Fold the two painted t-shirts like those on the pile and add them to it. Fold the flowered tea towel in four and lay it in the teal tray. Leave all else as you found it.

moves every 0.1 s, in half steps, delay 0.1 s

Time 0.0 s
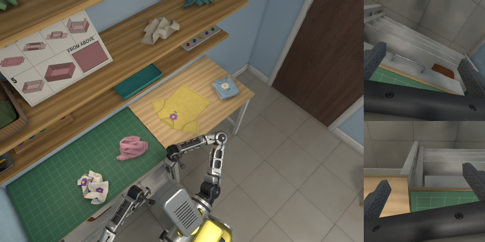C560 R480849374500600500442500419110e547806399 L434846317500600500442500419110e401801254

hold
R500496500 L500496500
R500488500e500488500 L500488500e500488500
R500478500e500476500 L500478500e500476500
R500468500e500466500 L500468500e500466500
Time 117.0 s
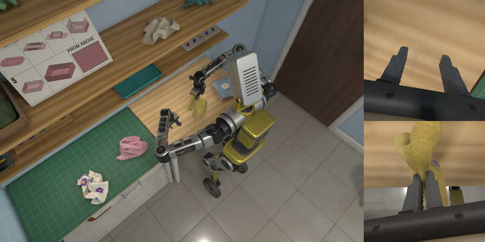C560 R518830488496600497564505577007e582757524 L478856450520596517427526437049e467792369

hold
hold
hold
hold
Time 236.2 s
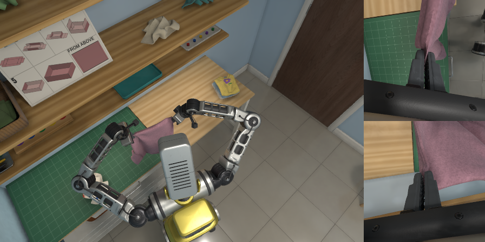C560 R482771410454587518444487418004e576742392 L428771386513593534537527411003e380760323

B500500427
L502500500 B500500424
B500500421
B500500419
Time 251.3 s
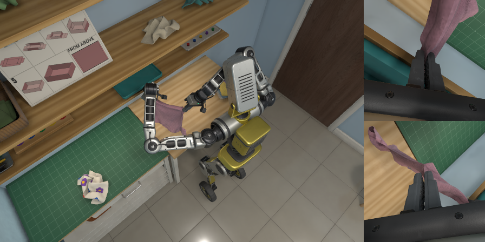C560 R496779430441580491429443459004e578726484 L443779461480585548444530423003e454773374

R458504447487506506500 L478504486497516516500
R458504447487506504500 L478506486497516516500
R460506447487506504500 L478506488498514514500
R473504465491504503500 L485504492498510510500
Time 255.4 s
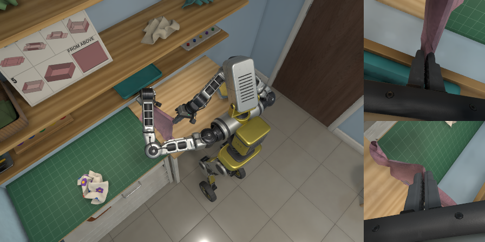C560 R482781412436575484429434474004e567729472 L436781456475583550427517434003e455775368

hold
hold
hold
R508518515500504498500 L511518518497500504500
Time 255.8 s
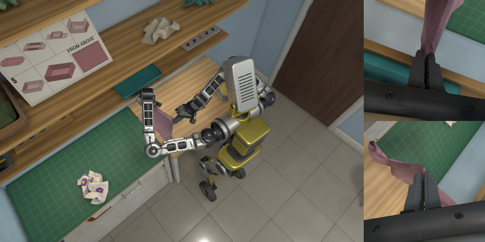C560 R482781412436575484429434474004e567729472 L436781456475583550427517434003e455775368

R516536529500508498500 L523536536497500508500
R519542535500508498500 L527544543496502510500
R519542533501508496500 L526544541496502510500
R519544533499508496500 L526544541496500510500
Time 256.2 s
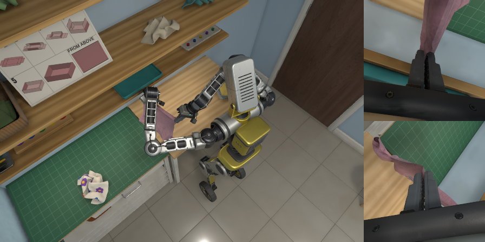C560 R484787417436576487427435477004e569728474 L439787462471583548426512434003e454776372

R519544533499508496500 L526544541496500510500e495504532
R519544535501508496500 L526542541496502510500e496500536
R519544533501508496500 L526542541497502508500
R519542533501508496500 L526544541497500508500
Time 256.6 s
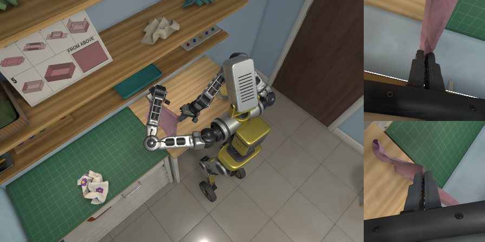C560 R488797425438578491424437482004e571728477 L445797471466582546425505434003e453777379

R521542536501508496500 L526544541497500508500
R524544538499508496500 L527544543499500506500
R527546543499508496500 L529546543
R529548545499508496500 L529548545
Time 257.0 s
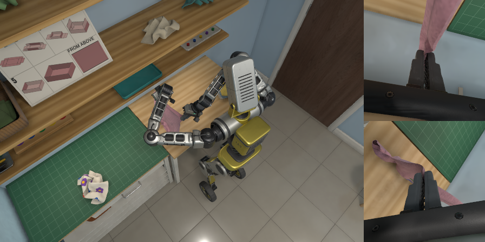C560 R493807432440580494422439487004e572728479 L451807480462581544425500434003e453779389

R531548546499508496500 L531548546
R531548544497508495500 L531548544502500502500
R531548544497508495500 L531548544
R531548546499508496500 L529548543
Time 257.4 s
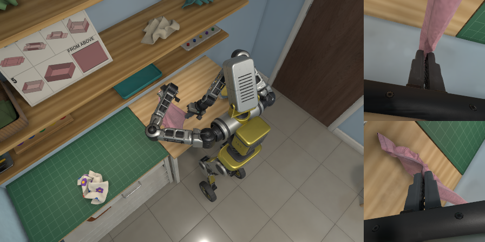C560 R499816441442581496419441491004e574729483 L457816489461581544425500434003e454783399

R531548546499508496500 L529546545
R531548546499508496500 L531548546
R531548544499508496500 L531548546
R532546542499506496500e506526535 L532546542
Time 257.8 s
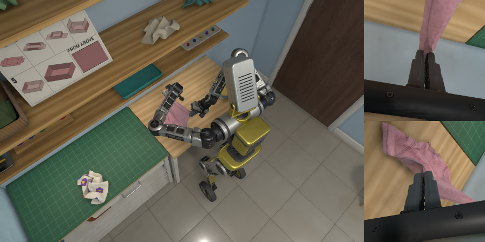C560 R506828452444583498417444498004e574734491 L464828500461580545425500434003e456788410

R532546540499504496500e507526534 L532544538
R534546538499504494500 L534546538
R534546538501504494500 L534546538
R534546538501504494500 L532544538
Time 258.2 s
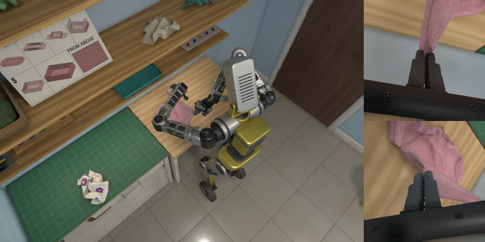C560 R512837460446584499416446501004e576740499 L470837508461580545425500434003e461793419

R534546538499502494500 L532544538
R532544538499502496500 L534546538
R532544538501504496500 L534546538
R534544538501504494500e531554548 L532544538
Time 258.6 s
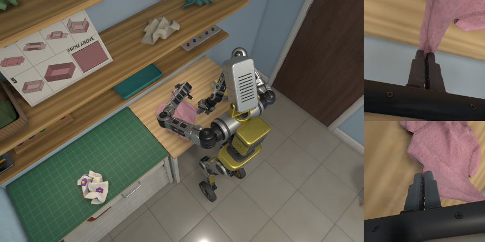C560 R520848469450587500413450503004e579748507 L479848517461580545425500434003e467798428

R534546538499504494500e542566553 L532544538502502500500
R540546539499502494500e556570554 L540546539
R544546540499502494500e565566549 L545546538502504498500
R546546540499502496500e567562539 L546544540505504497500
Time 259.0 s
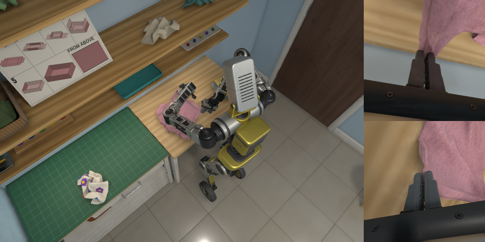C560 R528858478454589501411454505004e588761518 L486858526461580545424500434003e476803437

R546546540499500496500e572560532 L544544540505504497500
R546546540499500494500e571560524 L546546540503504496500
R544544540499502494500e570554517 L547544538503504496500
R541538537501502492500e559540512 L541538535505506497500
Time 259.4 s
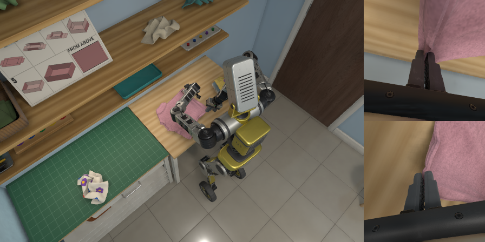C560 R537867485457590501410457506004e604775526 L495867533464580548423504436003e487808443

R537534532501502492500e544530505 L535534532507506495500
R534532530502504490500 L534532530505506493500
R532530527502504490500 L532528527505506495500
R519518517e526520500 L521516518
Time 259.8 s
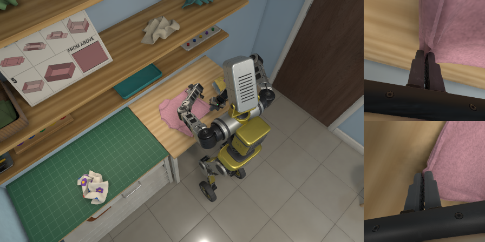C560 R546875493462592502408462508004e613781527 L504875541468579552421508439003e497812448

R507506505e522522500
R502500500500500498500 L500500500
hold
hold
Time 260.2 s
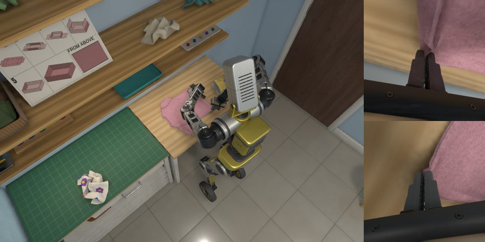C560 R549878496465594503407465508004e617784527 L508878544471579554420511441003e501813449

hold
L505506505500502498500
L511510510503502496515
L514508512
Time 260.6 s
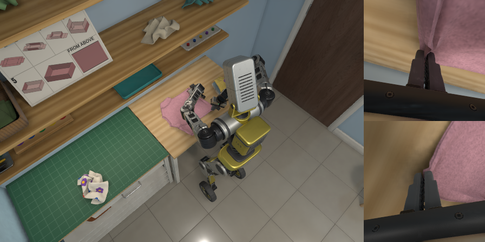C560 R549878496466594503406466508004e617784527 L507878544471579554420511441003e501813449

L516502513500500500521
L514500512
L514500512500500500519
L515500510
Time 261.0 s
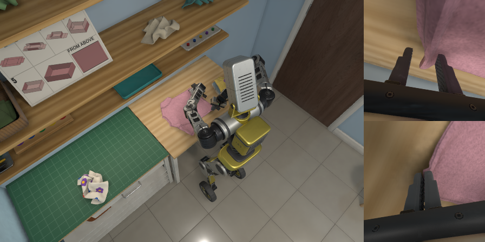C560 R549878496466594503406466508004e617784527 L511880547472579555420512442036e507813451

L515496508
L513480494499496496500
L510460477497492491500
L507450467497490491500
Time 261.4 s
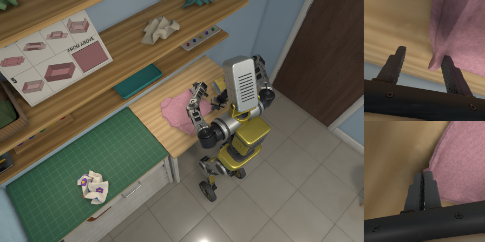C560 R549878496466594503406466508004e617784527 L514879548473579554420512442055e509812452

L507452469497490491500
L505470481
hold
hold
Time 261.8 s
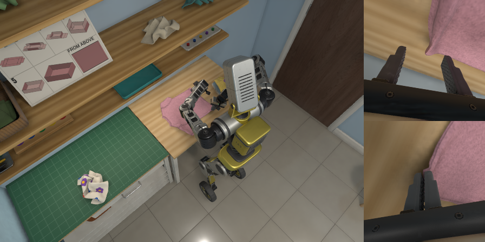C560 R549878496466594503407465508004e617784527 L515869542474582551425517436055e499809450

hold
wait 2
L502500500
hold
hold
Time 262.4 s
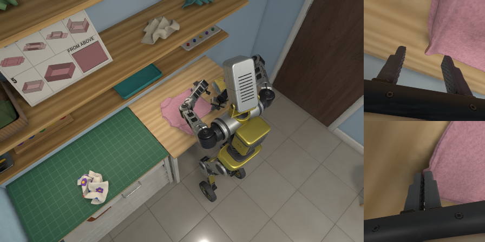C560 R549878496466594503406466508004e617784527 L516869542474582551425516436055e499809450

hold
L492492472497488491500
L487484445497476481500
L482480434497472479500
L484482435495472479500
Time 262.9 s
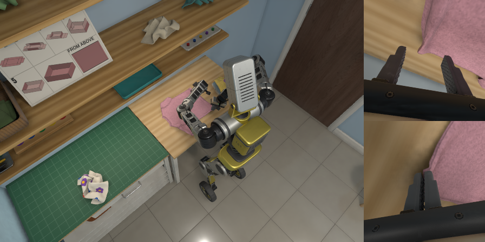C560 R549878496466594503407466508004e617784527 L514867536475584548432520430055e494810447

L484482437495472479500e455514462
L484482437495472479500
L484482435497472479500
L484482435497472479500
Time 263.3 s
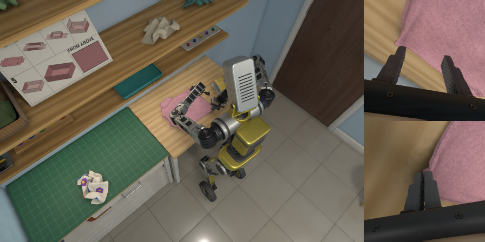C560 R549878496466594503406466508004e617784527 L511863522480589541452527417055e483812439

L484482435495472479500
L484480437495472479497
L486482437495472479500
L486484435495472479500
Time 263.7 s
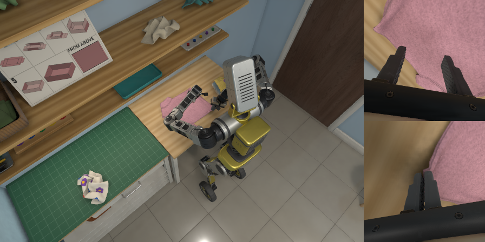C560 R549878496466594503407465508004e617784527 L508859508486592536474531409052e475814429

L492492436493470483500
L498504439490470486500
L502510439490472488500
L500510437490472488500
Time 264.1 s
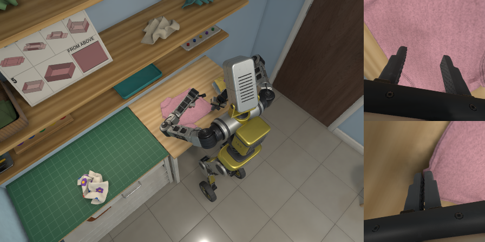C560 R549878496466594503407466508004e617784527 L506857494491595529499529404052e470816420

L500508437490472488500
L502508439490472488500
L502510439489472490500e496518463
L502508439491472490500
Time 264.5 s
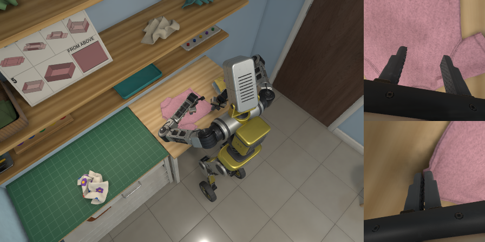C560 R549878496466594503406466508004e617784527 L506859481495598520522521405052e468818412

L502508439492472489500
L502508439490472488500
L502510438490472488500
L502508438490472488500
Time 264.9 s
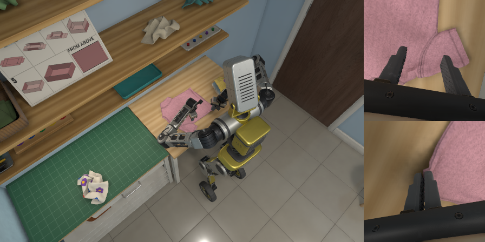C560 R549878496466594503406466508004e617784527 L507861468499599513543512411052e466821403

L502508439490472488500
L503506446491474490500
L502504466495484493500
L500502488
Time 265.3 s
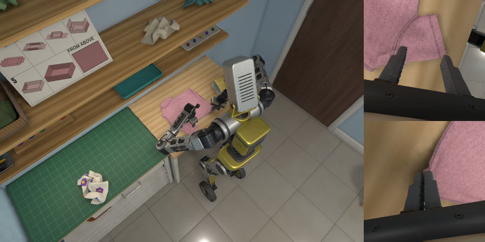C560 R549878496466594503406466508004e617784527 L507862455505600507562502421052e465822392

L500502498498500500500
hold
hold
L507518495502502502500
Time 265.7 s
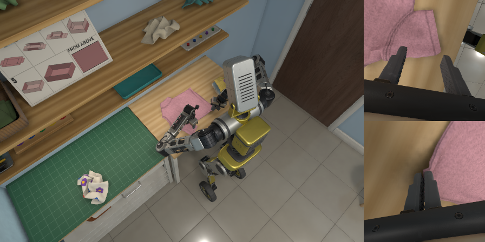C560 R549878496466594503406466508004e617784527 L507863453507600506564500423052e465822390

L512534488504502503500
L515542484506502503500
L515542484506502503500
L515542484505502505500
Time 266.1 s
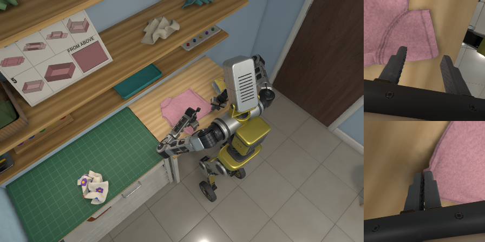C560 R549878496466594503406466508004e617784527 L509869451505600508563503422052e466824388

L512540486503502505500
L510538489502502502500
L503536496
L500534500
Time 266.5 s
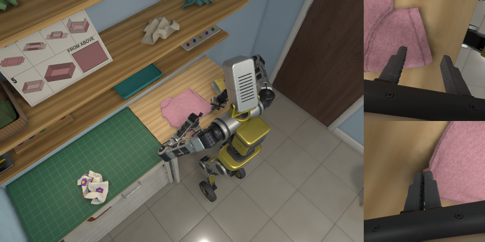C560 R549878496466594503406466508004e617784527 L512877448502599510561507421052e468827384

L500532500500500498488
L500520502
L495506505500500500489
L492500509
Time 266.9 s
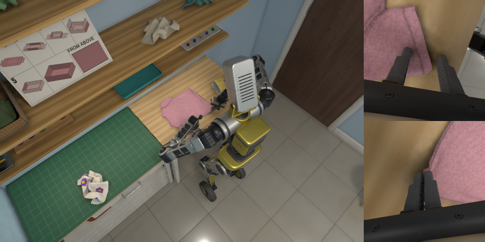C560 R549878496466594503406466508004e617784527 L512884448503599510561506421040e469828383

L492500509500500500490
L492500509
L492500509502500500490
L494500509
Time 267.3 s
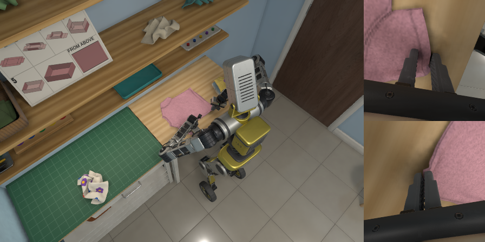C560 R549878496466594503406466508004e617784527 L510884450503599510561506421020e469828384

L495502507500500500495
L495502507500500500495
L493502507
L495502505
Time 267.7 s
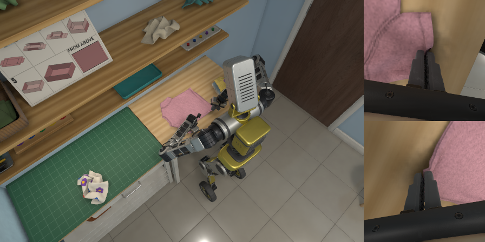C560 R549878496466594503406466508004e617784527 L509884451503599511561507421003e469828384

hold
hold
R510498489497504495500e510510500 L508486489498500500500
R518496479493508491500e512518498 L518472479
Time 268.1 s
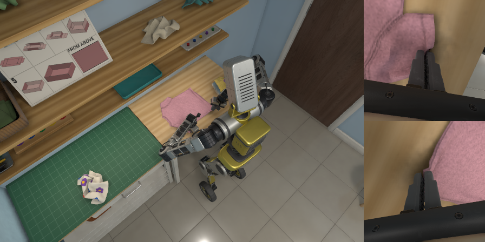C560 R549878496466594503406466508004e617784527 L508884452503599511561507421003e469828385

R523496473491510490500e516518499 L521466473498500500500
R525496472491510490500e517522497 L523468473498500498500
R530496466492510489500 L527476468496500497500
R535496459490512488500 L533486461496500497500
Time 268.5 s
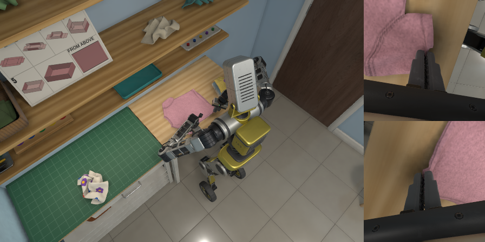C560 R554877491472596500405473517004e620788527 L513877447504599510561506421003e468827383

R539496458490512488500 L535490459496500497500
R541496458490512488500 L535490459496500497500
R539496458489512490500 L535490459494500497500
R535496459491512490500 L533490461494500497500
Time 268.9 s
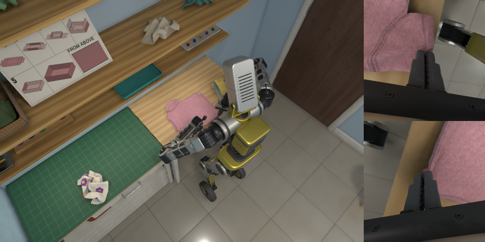C560 R562876482481598495405483527004e622790526 L520874438505600508561503421003e469827381

R523496473495508493500 L522494477
hold
L500500500
hold
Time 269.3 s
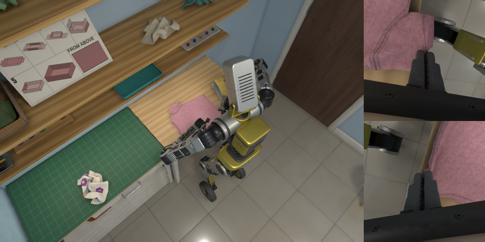C560 R567875476485598492406488533004e623792526 L525873433507600505561500421003e470829380

hold
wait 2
R497494506496512497500 L492486511498504498500
R492486513493526495500 L486470524498506498500
R489484516493532495500e504484503 L483464530498506498500
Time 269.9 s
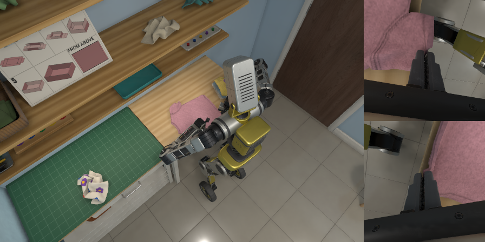C560 R567875476485598491406489534004e624791526 L524873433507600505561500421003e469828381

R490484515493530495500 L481466529498506500500
R490484515493530495500 L481466529498508500500
R491484517493530495500 L481468529496508497500
R489488518491528492500 L478476535493504495500
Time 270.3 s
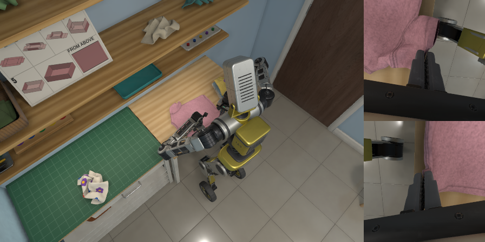C560 R565871480487598489418495557004e625789526 L520864440508600503556498417003e467826387

R484490522487526490500 L475482543491502494500e486474538
R484492524488524488500 L473486544491500494500e486470538
R484492524487524490500 L471486544491500494500e486472536
R484494524487524490500 L471486542489500492500e488472537
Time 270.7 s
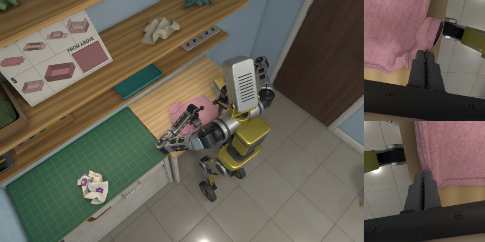C560 R562869485491598483431506572004e625787526 L514860449512599497554490417003e465821395

R484494524487522490500 L473488542489500492500e494476536
R486498522490520488500 L475498541491500494500
R489504518490520488500 L476508535493500495500
R489508518490520488500 L478514533491500494500
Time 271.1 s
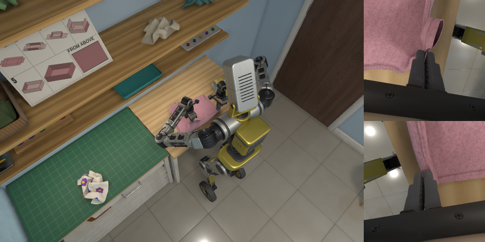C560 R558868490496597475445518582004e623787527 L509858458517598489553481418003e463816403

R489508518490518488500 L478514533491498494500
R489508518490518488500 L478514533491500494500e503490529
R489506518492518487500 L479514531491500494500e501482531
R487506518492518487500 L478512533491500492500e505486533
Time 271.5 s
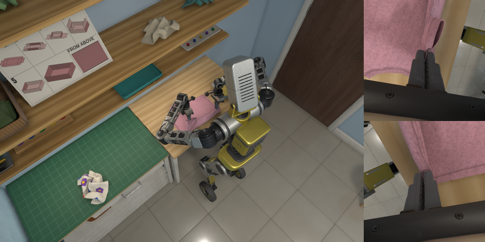C560 R556869493500595469458528586004e620788527 L504860464522596483553474419003e465816409

R487508516492518489500 L479514531491500492500
R492512515492520487500 L481520527493500495500
R492514513492522485500 L486528524492500497500
R492516513492522485500 L486532522491500494500
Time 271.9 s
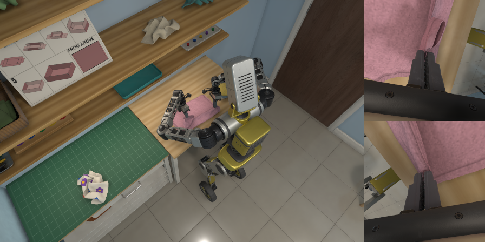C560 R554871497504593462473537589004e616790527 L500864471527593476551465421003e467814416

R492516513492520487500 L487532520491500494500
R492516511494520485500 L487532520493500495500
R492516509494522485500 L486534522493500495500
R494518509494524487500 L487540520493500495500
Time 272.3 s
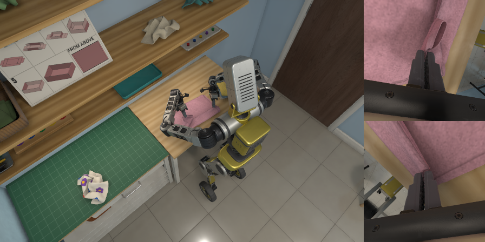C560 R552875500509589455495545589004e611794526 L496871476531590469549457424003e471815422

R496518510493524491500 L489542516492500497500
R497512506497516495500 L494528509
L497508504500500500500
L500500500
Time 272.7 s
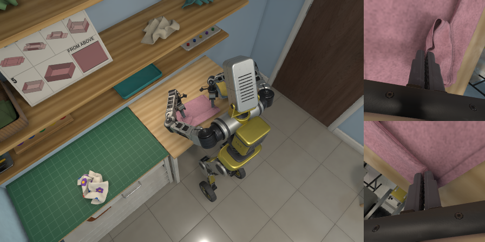C560 R551878502508586450512549587004e610797525 L494879480534587464548451427003e477816429

hold
hold
hold
R501500504500500500510 L497500504500500500510
